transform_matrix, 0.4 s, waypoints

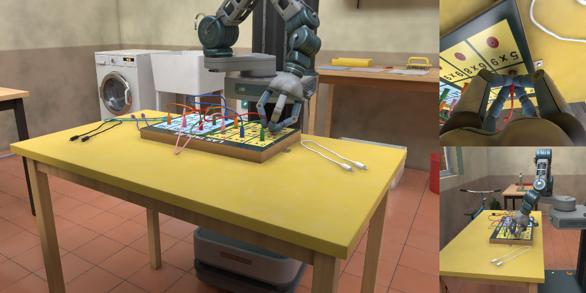R 414 191 62, 38 -22 -90, 90 31 31, 10, tips 0 -13 154, 12 0 154, 0 16 155, -19 0 156. Base. Camera 1447 556 349, -84 -44 -31, -46 89 -1
matrix: -0.214 0.899 0.383 0.414 0.924 0.313 -0.219 0.191 -0.316 0.307 -0.897 0.062; gripper: 0.010; thumb: 0.000 -0.013 0.154; index: 0.012 0.000 0.154; middle: 0.000 0.016 0.155; ring: -0.019 0.000 0.156
base: 0.000 0.000 0.000

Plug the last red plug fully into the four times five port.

matrix: -0.228 0.912 0.341 0.411 0.933 0.305 -0.193 0.193 -0.280 0.274 -0.920 0.059; gripper: 0.000; thumb: -0.001 -0.013 0.154; index: 0.012 0.005 0.154; middle: -0.006 0.001 0.146; ring: 0.001 0.003 0.145
